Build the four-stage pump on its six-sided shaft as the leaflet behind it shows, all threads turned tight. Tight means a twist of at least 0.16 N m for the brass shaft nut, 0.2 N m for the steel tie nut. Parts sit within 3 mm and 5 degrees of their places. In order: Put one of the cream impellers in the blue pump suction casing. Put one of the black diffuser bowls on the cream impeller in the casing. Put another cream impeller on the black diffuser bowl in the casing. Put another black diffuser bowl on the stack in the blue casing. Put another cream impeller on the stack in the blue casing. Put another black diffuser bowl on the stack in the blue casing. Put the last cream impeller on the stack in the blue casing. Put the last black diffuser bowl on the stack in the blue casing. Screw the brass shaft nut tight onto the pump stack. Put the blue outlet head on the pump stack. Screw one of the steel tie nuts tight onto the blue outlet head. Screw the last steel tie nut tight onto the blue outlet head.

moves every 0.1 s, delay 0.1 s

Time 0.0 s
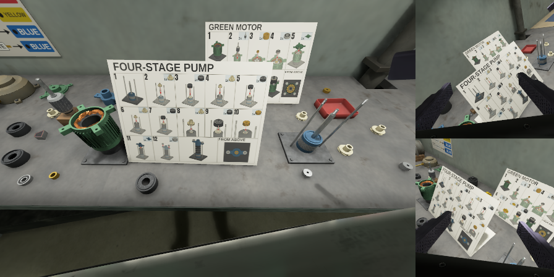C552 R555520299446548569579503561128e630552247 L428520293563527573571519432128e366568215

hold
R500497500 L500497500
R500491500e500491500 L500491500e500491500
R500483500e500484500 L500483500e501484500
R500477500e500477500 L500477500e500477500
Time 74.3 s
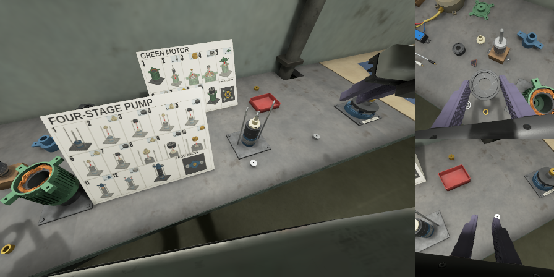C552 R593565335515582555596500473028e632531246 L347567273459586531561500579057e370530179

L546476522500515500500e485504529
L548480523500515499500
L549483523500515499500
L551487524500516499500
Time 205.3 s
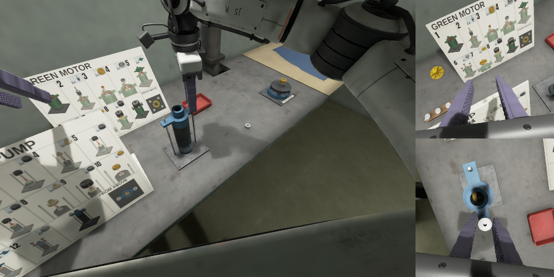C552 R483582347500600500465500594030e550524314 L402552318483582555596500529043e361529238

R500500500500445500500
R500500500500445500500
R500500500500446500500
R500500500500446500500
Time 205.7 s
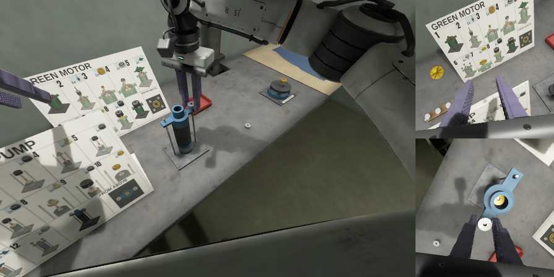C552 R483582347500600499407500537030e550525314 L402552318483582555596500529043e361529238

R500500500501445500500
R500500500501445501500
R500500500500446500500
R500500500500449500500
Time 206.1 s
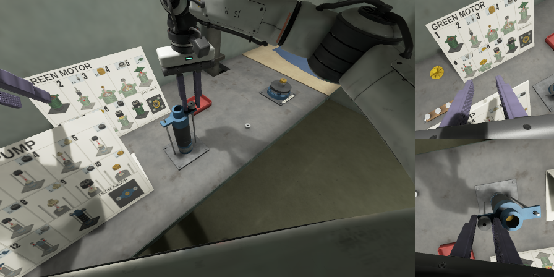C552 R483582347500600500410500457030e550526314 L402552318483582555596500529043e361529238

R500500500500468500500
R501500500500489500500
hold
R500500500500500500470
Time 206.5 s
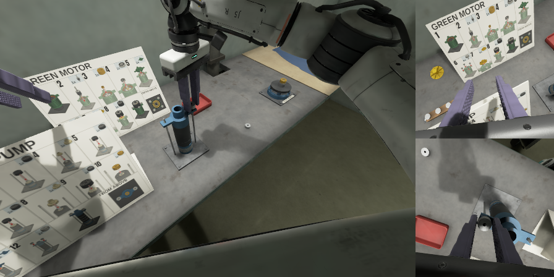C552 R483582347500600500441500419030e550526314 L402552318483582555596500529043e361529238

hold
hold
hold
R500499500500504500500
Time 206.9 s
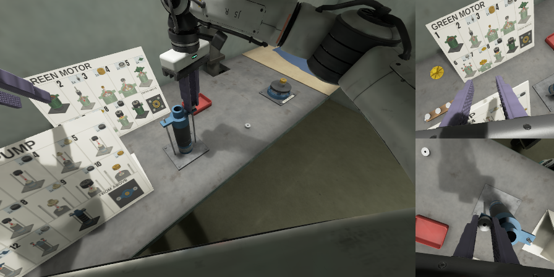C552 R483582347500600500441500419024e550526314 L402552318483582555596500529043e361529238

R500499500500524500500
R500499500500544500500
R500499500500553500500
R500499500500555500500
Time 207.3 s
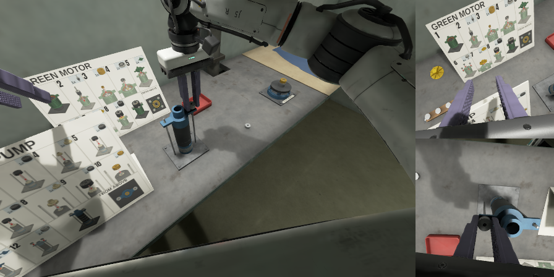C552 R483582347500600500412500453024e550526314 L402552318483582555596500529043e361529238

R500499500499555500500
R500499500499555500500
R500499500500555499500
R500499500500554499500e499495499
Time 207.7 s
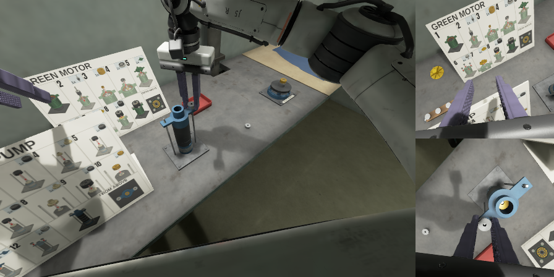C552 R483582347499600500406500534024e550525314 L402552318483582555596500529043e361529238

R501499500499554500500
R501500500499555500500
R501500500500555500500
R501500500500555499500
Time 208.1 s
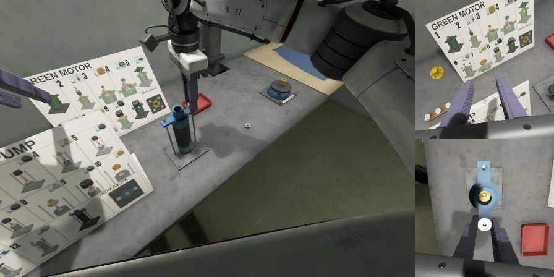C552 R483582347499600499452500588024e550524314 L402552318483582555596500529043e361529238

R501500500499555499500
R501499500499555500500
R501500500500555500500
R501500499500555500500
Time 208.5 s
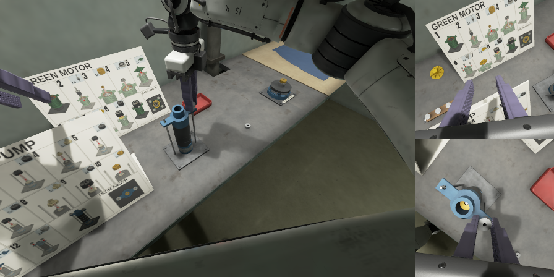C552 R483582347499600500532500595024e550523314 L403552318483582555596500529043e361529238

R501500499499555500500
R501500499499555500500
R501500499499555500500
R500500499499554500500e499493499
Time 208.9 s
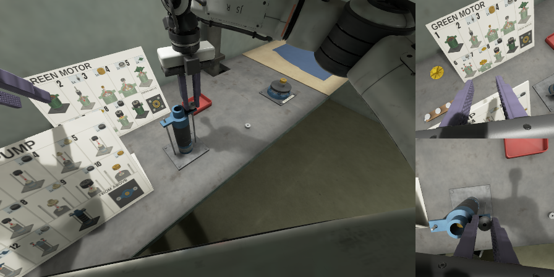C552 R483582347499600500596501529024e551522313 L402552318483582555596500529043e361529238

R500500499499554500500
R500500499499555500500
R500500499499555500500
R500500499499555500500
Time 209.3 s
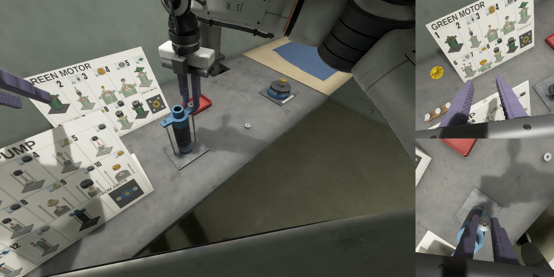C552 R483582347499600500586501449024e551520313 L402552318483582555596500529043e361529238

R500500499499555499500
R500500499499554499500
R500500499499554500500
R500500500499551500500
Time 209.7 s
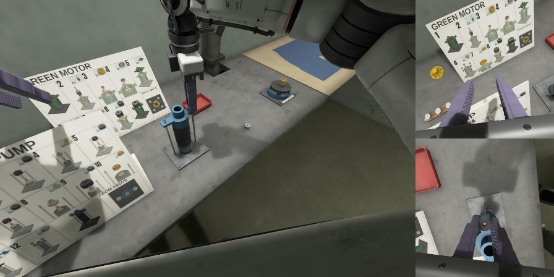C552 R483582347500600500521500402024e550518313 L402552318483582555596500529043e361529238

R500499500499532500500
R500499500500511500500
R500499500500502500500
hold
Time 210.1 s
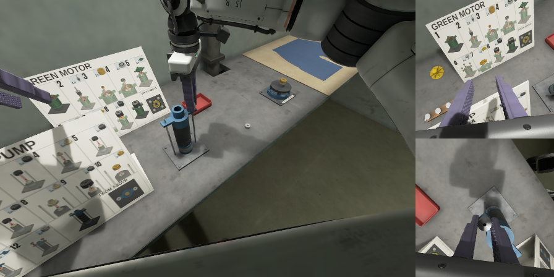C552 R483582347500600500482500402024e550517312 L402552318483582555596500529043e361529238

R500499500500500500510
R500499500500500500506
hold
hold
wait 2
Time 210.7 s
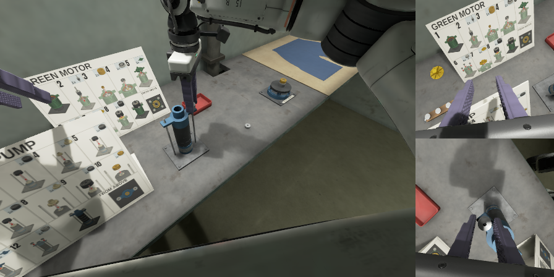C552 R483582347500600500482500402031e550517313 L402552318483582555596500529043e361529238

R500501500500496500500
R500501500500477500500
R500500500500456500500
R500500500500447500500
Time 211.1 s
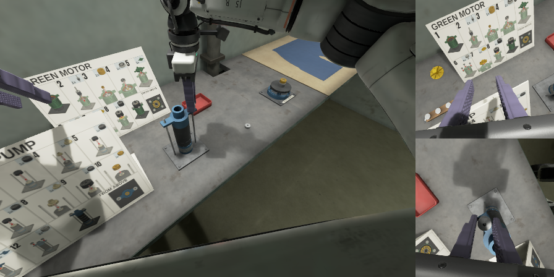C552 R483582347500600500506500400030e550518313 L402552318483582555596500529043e361529238

R500501500500446500500
R500500500501445500500
R500500500501445500500
R500500500500445500500
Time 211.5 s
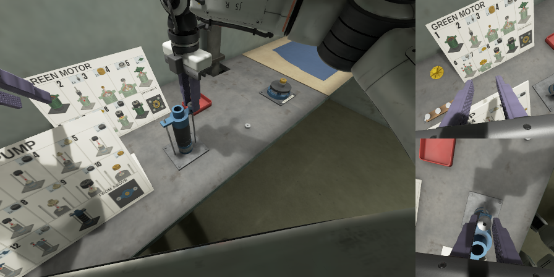C552 R483582347500600500578500437030e550520313 L402552318483582555596500529043e361529238

R500500500500445500500
R500500500500445501500
R500500500500446501500
R500500500501446500500
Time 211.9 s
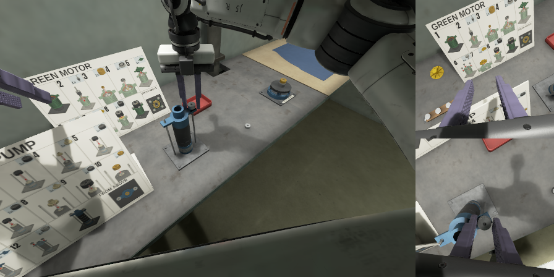C552 R483582347500600500600500505030e550521313 L402552318483582555596500529043e361529238

R500500500501445500500
R500500500500445500500
R500500500500445500500
R499501500500445500500
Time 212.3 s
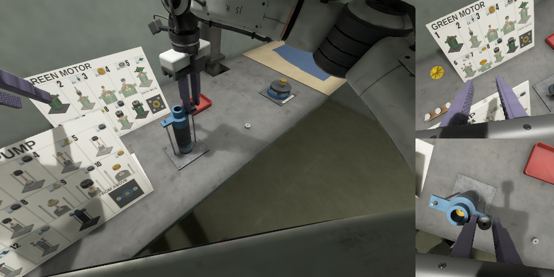C552 R483582347500600500555500583030e550523314 L402552318483582555596500529043e361529238

R500500500500446500500
R500500500500446500500
R500500500500445501500
R500500500500445501500
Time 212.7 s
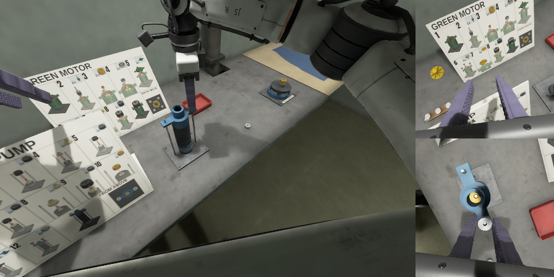C552 R483582347500600500486500599030e550524314 L402552318483582555596500529043e361529238

R501500500501445500500
R500500500501445500500
R500500500500446500500
R500500500500446500500
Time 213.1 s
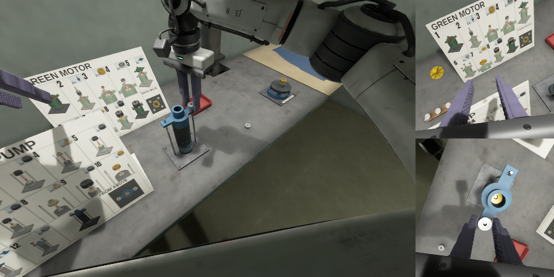C552 R483582347499600500412500547030e550525314 L402552318483582555596500529043e361529238

R500500500500445500500
R500500500501445500500
R500500500501445500500
R500500500500445500500
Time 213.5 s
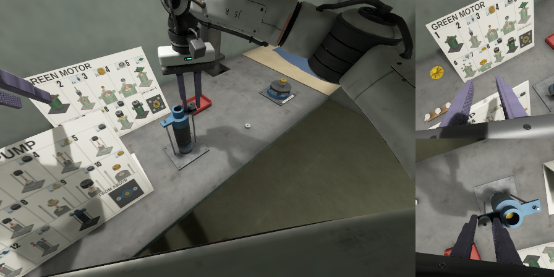C552 R483582347500600500406500467030e550526314 L402552318483582555596500529043e361529238

R500500500500449500500
R500500500500469500500
R500500500500489500500
hold
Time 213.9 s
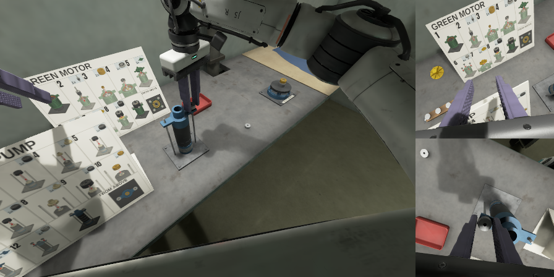C552 R483582347500600499440499420030e550526314 L402552318483582555596500529043e361529238

R500500500500500500470
hold
hold
hold
hold
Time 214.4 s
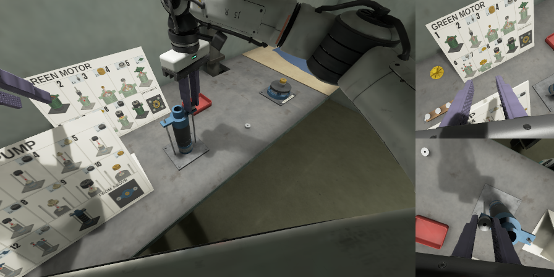C552 R483582347500600499441499419024e550526314 L402552318483582555596500529043e361529238

hold
R500500500500504500500
R500500500500524500500
R500500500500544500500
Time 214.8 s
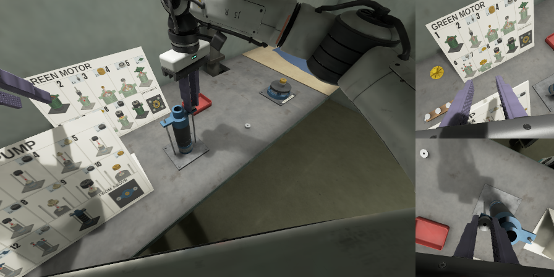C552 R483582347500600500435499424024e550526314 L402552318483582555596500529043e361529238

R500500500500553500500
R500500500500554499500
R500500500499555499500
R500500500499555500500
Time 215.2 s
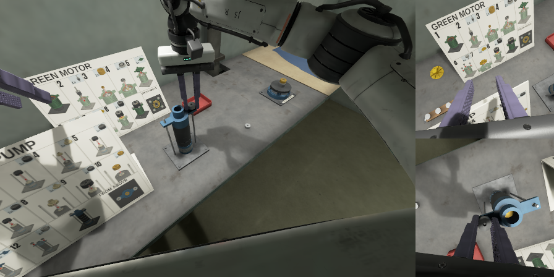C552 R483582347500600500400500492024e550526314 L402552318483582555596500529043e361529238

R500500500500555500500
R500500500500555500500
R500500500500555500500e502495499
R501500500499555500500
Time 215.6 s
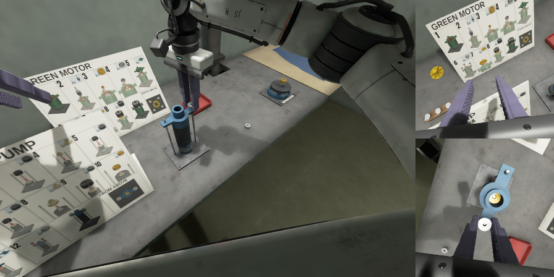C552 R483582347500600500421500561024e550525314 L402552318483582555596500529043e361529238

R501500500499555500500
R501500500499554500500
R501500500499554499500
R501500500499555499500
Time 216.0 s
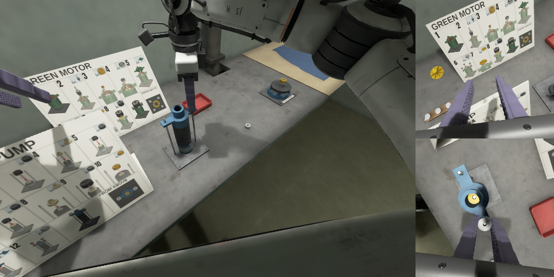C552 R483582347499600500502500600024e550523314 L402552318483582555596500529043e361529238

R501500500499555500500
R501500500499555500500
R501500499499555500500
R501500499499555500500
